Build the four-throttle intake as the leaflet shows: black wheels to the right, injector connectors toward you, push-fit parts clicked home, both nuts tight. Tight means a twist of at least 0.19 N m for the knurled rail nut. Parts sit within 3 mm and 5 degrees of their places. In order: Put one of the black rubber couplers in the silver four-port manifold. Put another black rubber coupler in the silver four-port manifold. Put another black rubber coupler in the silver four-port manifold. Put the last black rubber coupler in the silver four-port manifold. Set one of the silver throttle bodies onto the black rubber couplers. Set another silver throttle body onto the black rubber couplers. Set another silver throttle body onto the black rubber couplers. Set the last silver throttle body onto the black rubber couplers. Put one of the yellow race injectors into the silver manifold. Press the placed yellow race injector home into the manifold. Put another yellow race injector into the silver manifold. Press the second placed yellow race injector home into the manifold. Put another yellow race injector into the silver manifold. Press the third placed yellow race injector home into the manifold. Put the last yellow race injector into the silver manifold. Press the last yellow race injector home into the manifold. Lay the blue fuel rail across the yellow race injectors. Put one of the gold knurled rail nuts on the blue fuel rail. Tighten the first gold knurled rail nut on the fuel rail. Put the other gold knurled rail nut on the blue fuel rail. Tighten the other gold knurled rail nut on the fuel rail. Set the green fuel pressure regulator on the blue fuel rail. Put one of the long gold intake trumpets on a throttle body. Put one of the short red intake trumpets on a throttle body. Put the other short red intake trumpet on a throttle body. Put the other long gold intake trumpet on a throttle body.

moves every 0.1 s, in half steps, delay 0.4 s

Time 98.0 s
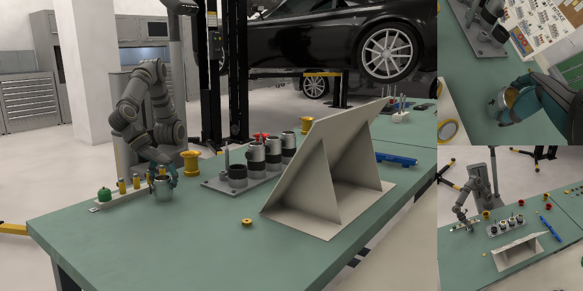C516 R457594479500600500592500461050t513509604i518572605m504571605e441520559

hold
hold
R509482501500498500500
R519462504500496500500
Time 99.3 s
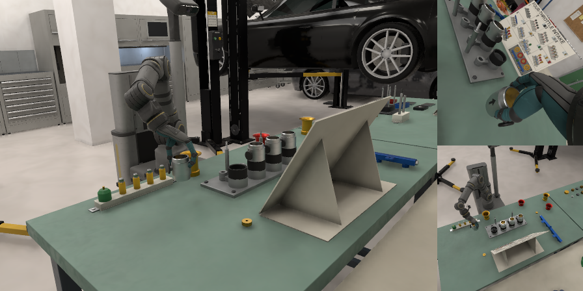C516 R473578484500600500597500476046t514511605i518569605m502570605e445518564

R623498535501472498500
R598512527500478500500t501537487m502484496
R569522520500484500500
R540520512
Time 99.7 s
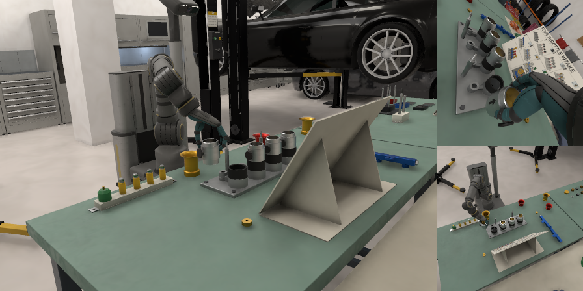C516 R495570490499600500600501497046t514511605i518569605m502570605e448518563

hold
hold
hold
hold
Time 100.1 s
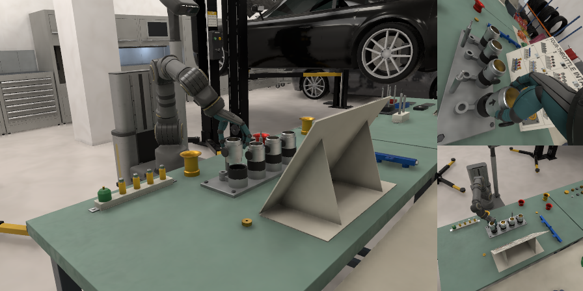C516 R510572494499600500600501509046t512511604i518569605m503570605e451519559

R501500498
R501504498498502499500
R502508501t504537488m500484497
R502510501
R502512501500502500500
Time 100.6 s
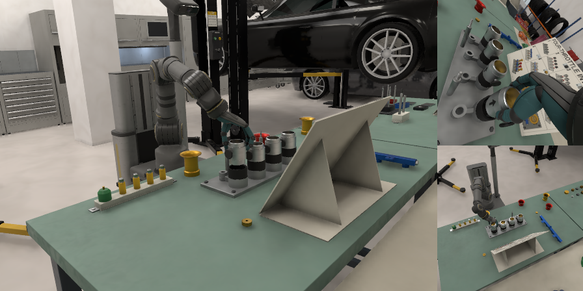C516 R511573494499600500600501510046t512511604i518569605m504570605e452520559

R502514501500502500500
R500514500
R500512500
R500512500
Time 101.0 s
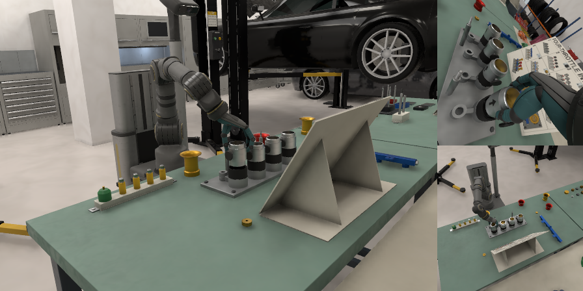C516 R511574494500600500600500509046t512511604i518569605m503570605e452520559

R500514500
R500514500
R500514500
R500512500t505538488
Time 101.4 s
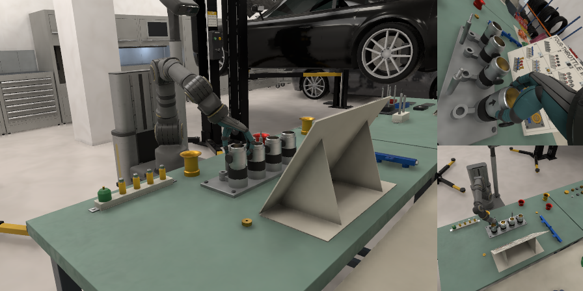C516 R512577495500600500600500508046t512511604i518569605m503570605e452520559

R500512500
R500514500
R500514500
R501518498
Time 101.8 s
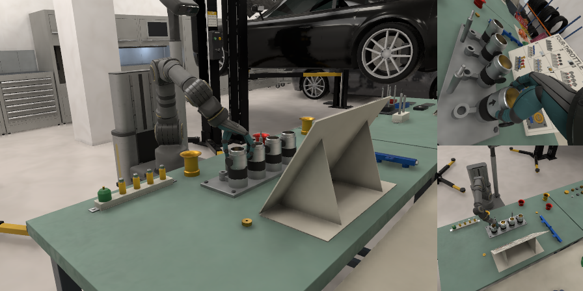C516 R512579495500600500600500508046t512511604i518569605m503570605e452520559

R501522498e493504491
R499526497
R499530497
R502500497500500500500
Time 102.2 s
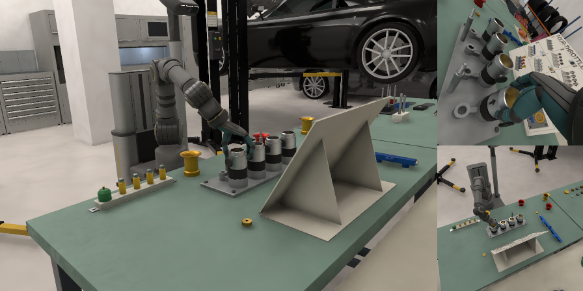C516 R512580495500600499600500508046t513511604i518569605m503569605e452520559

R501496498
hold
R501498498
hold
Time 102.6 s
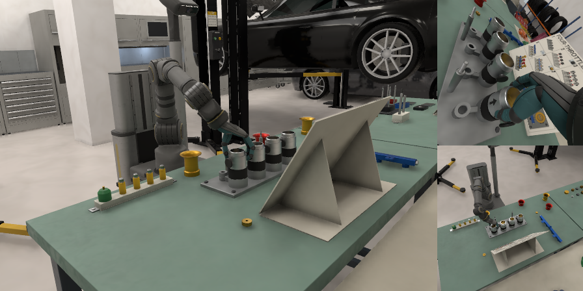C516 R512581495500600499600500508046t514510604i518568605m503569605e451520558

hold
R501498498502500501500
R501494498
R501490498
hold
R500490500t502538488m501486497
hold
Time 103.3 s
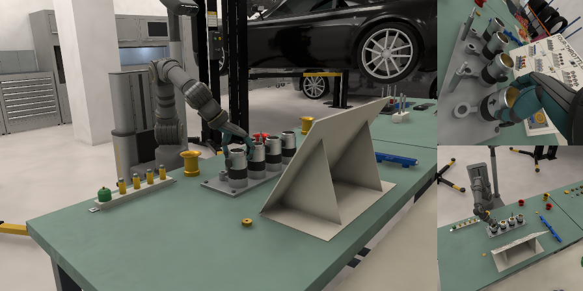C516 R512580495500600499600500508046t514510605i518568605m503569605e451520558

hold
R500494500t501530493i499482497m501489498
R500496500t500511499i500494499m500496499
Rt500499500i500501500m500501500
Rt500499500i500501500
R498496499t500499500i500502500m500502500
R498496499t500499500i500502500m500502500
R498486499t500495499i499506500m500506500
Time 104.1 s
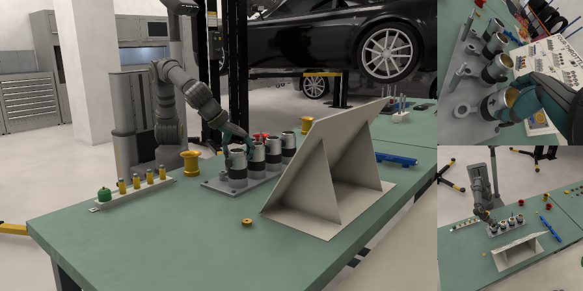C516 R512580495500600500600500509047t514510605i519568605m503569606e451520558

R500470500t499490499i499511500m500510500
R500450500t499492500i499509500m500508500
R500438500t499496500i500504500m500503499
R500450500i500498500m500499499
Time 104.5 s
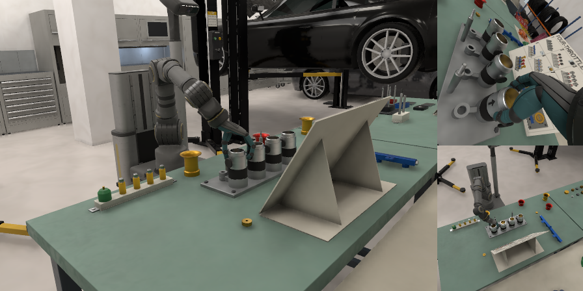C516 R512580495500600500600500508052t514507605i519571605m503572606e451520558

Rt500501500
Rt500501500
hold
hold
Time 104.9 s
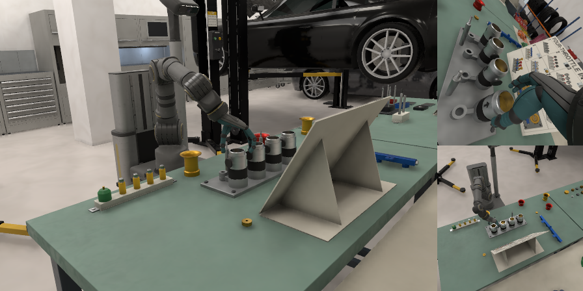C516 R512575495500600500600500508069t513499604i518581605m503580606e451520559

hold
R501486498
R501472498
R501458498
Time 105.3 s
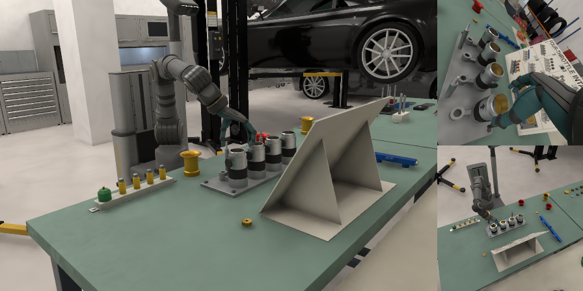C516 R512570495500600500600500508066t513500604i518578605m503578605e451519559

R500454500
R500464500
hold
hold
hold
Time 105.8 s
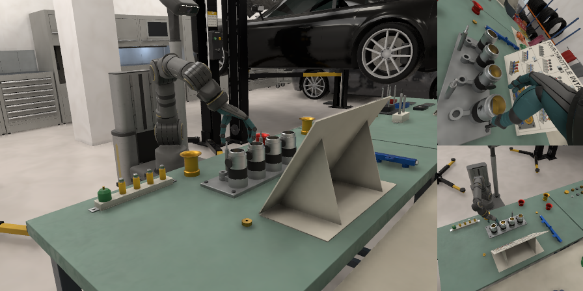C516 R512567495500600500600500508066t513500604i518578605m503578605e451519559

hold
B499500500
B493502500
B482505500
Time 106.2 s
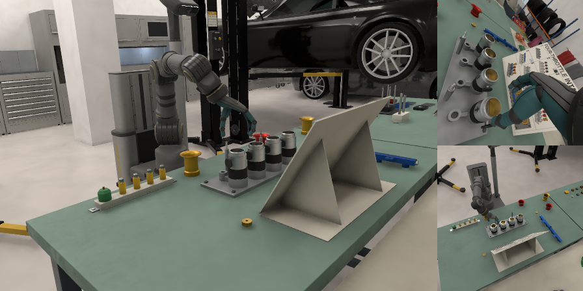C516 R512562495500600500600500509066t513500604i518578605m503578605e452519559

B468508500
B456511500
B448514500
B443515499
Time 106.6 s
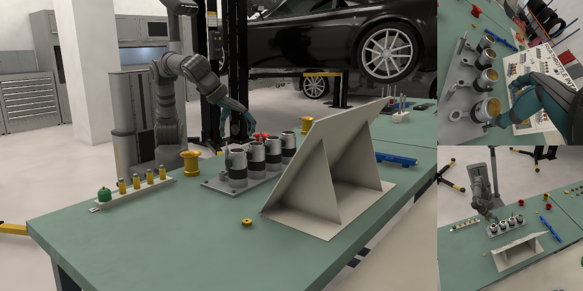C516 R511562496500600500600500508066t513500604i518578605m503578605e451519560

R500498500 B440516499
B440516500
B444514500
B452512500
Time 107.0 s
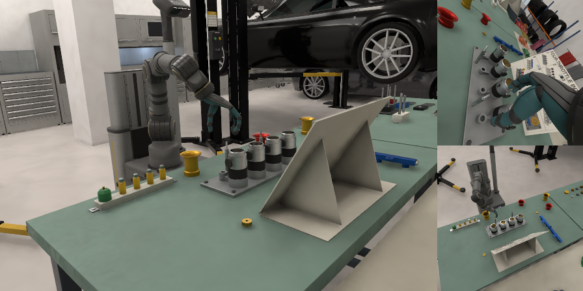C516 R500562513500600500600500508066t513500604i518578605m503578605e442519576

B463510500
B475507500
B488503500
hold
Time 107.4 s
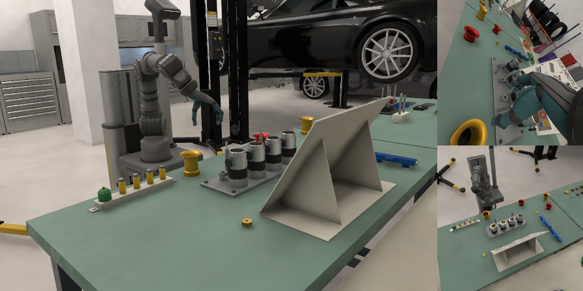C516 R487562536500600499600500508066t513500604i518578605m503578605e428519598

hold
hold
hold
R486508485501508498500t500506500i500495500m501495500
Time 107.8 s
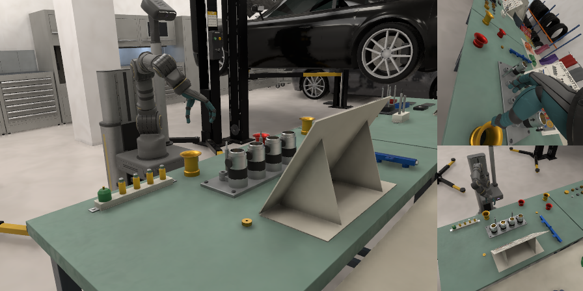C516 R482562544500600499600500508066t513500604i518578605m503578605e422520608

R473518468500516496500t500511500i500490500m501489500
R450530443501532491500t500513500i500488500m500488500
R434540427499546486500t500504500i500498500m500499500
R422546415497560482500t500515498i499491499m500496499
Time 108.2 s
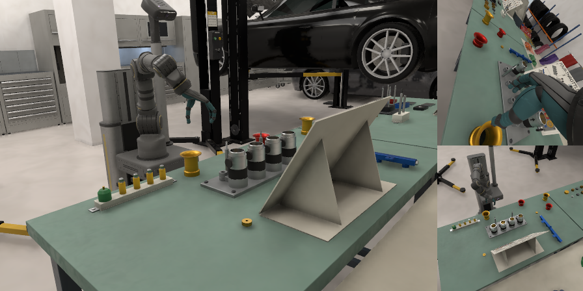C516 R482562543500600500600500508066t513500604i518578605m503578605e422519608

R417548412496570479500t500503500i500496500m500496500
R415550411493574480500t500503500m500495500
R414550410491576481500t500499501m500500501
R415554411490574482500t501514498i500490499m500497500
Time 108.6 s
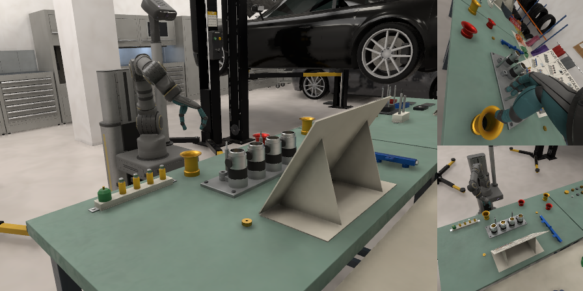C516 R475567534505600500599495491046t513511604i518569605m503569605e421520608

R421556414489568484500t500499500i500501500m500499500
R434558431491556488500i500502500
R451556448493540491500
R472540469495524497500
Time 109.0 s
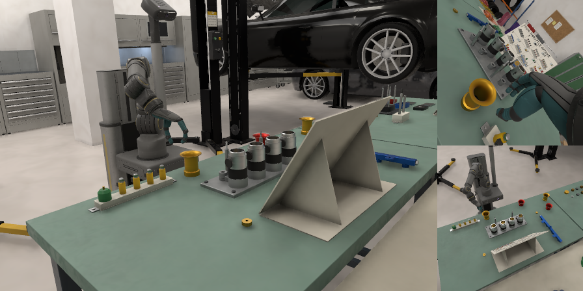C516 R462574520515599492587483454037t513516604i518564605m504566605e418519609

R486524485
hold
hold
hold
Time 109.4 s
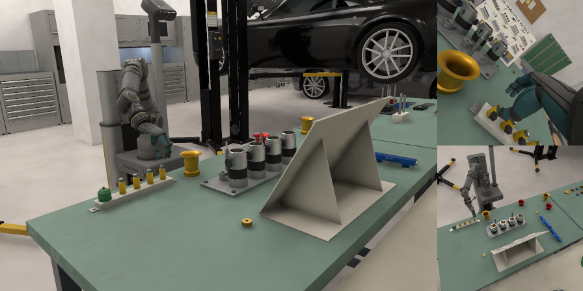C516 R452583509518597483569475432036t513515604i518564605m504564605e416520607

hold
R503506499498496499500
R503516499499492497500
R503534499
R501548498500494500500t500502500i500497500m500498500
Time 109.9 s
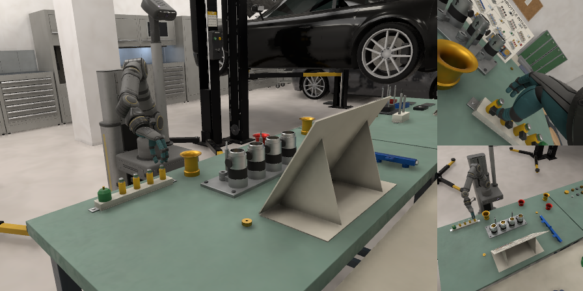C516 R451585508517597481566475430037t513515604i518564605m504564605e415520606

R501546498t500505500i500495500m500496500
R501532498m500496500
Ri500495500m500496500
Rt500503500i500495500m500496500
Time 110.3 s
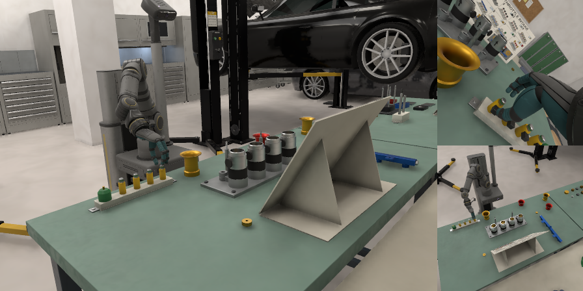C516 R451587508518597481568474431037t513515604i518564605m504564605e415521605

R500502500t500498500i499500500m500496500
R500502500i500501500m500495500
Rt500503500i500498500m500501500
Rt500509499i500494499m500501500
